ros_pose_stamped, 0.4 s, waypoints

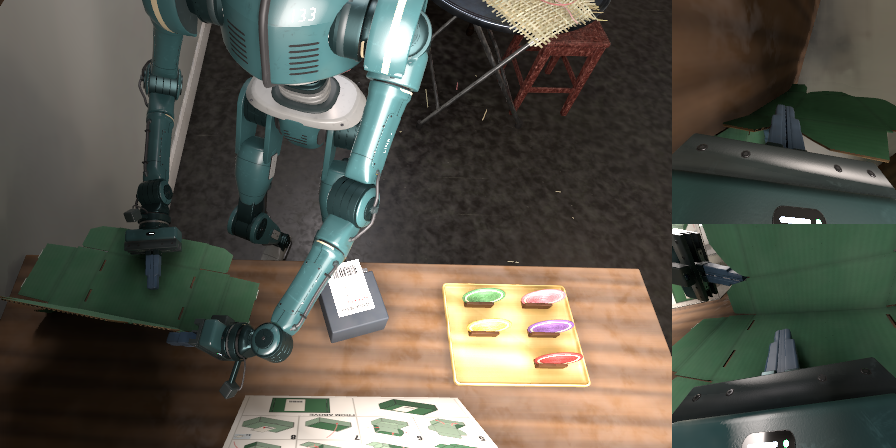R 499 -156 15, 89 39 -25, 40 -91 0, 0. L 601 -33 64, 17 -92 -34, 7 -34 94, 0. Base. Camera 755 301 939, -50 -12 -86, -30 95 5
right_pose: {position: {x: 0.4989, y: -0.1558, z: 0.0151}, orientation: {x: -0.772, y: -0.165, z: -0.601, w: 0.125}}
right_gripper: {position: 0.0000}
left_pose: {position: {x: 0.6010, y: -0.0334, z: 0.0644}, orientation: {x: 0.816, y: 0.079, z: 0.049, w: 0.571}}
left_gripper: {position: 0.0000}
base: {forward: 0.0000, left: 0.0000, turn_left: 0.000}

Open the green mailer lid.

right_pose: {position: {x: 0.4935, y: -0.1574, z: -0.0089}, orientation: {x: -0.794, y: -0.169, z: -0.570, w: 0.123}}
left_pose: {position: {x: 0.5861, y: -0.0652, z: 0.0634}, orientation: {x: 0.789, y: 0.044, z: 0.030, w: 0.612}}
left_gripper: {position: 0.0050}
